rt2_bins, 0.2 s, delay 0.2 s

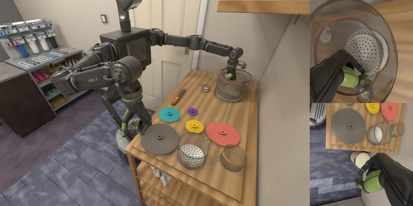R 500 -452 254, -13 -59 -79, 39 70 -59, 4, tips 16 33 124, 16 60 125, 7 44 74, -10 40 66, -22 39 59. L 586 341 95, -41 -37 -83, -52 -65 55, 0, tips 17 -39 124, 17 -52 125, 7 -45 62, -10 -43 56, -22 -41 51. Base. Camera 774 -630 635, -51 60 -62, 77 63 -3

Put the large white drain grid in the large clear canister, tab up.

0 128 128 128 128 128 128 246 128 128 128 128 128 128 128 128 128 128 128 128 128 128 128 130 127 128 128 128 128 255 128 128 128 128 128 128 128 128 128 128 128 128 128 128 128 128 128 128
